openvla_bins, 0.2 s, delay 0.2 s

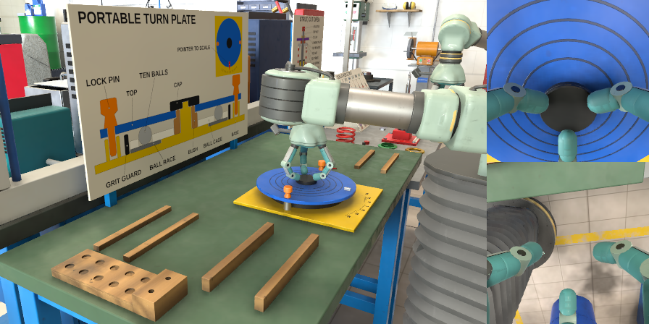R 598 -146 1272, 0 95 31, 92 -12 37, 54, tips 0 -35 147, 30 17 147, -30 17 147. L 158 40 1070, 0 95 31, 1 -31 95, 38, tips 0 28 133, 24 -14 133, -23 -14 133. Base. Camera 424, 1 -95 -31

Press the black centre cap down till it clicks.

128 128 128 128 128 128 97 128 128 128 128 128 128 128 128 128 128 131 128 128 128 128 57 128 124 126 126 129 126 131 129 126 128 128 128
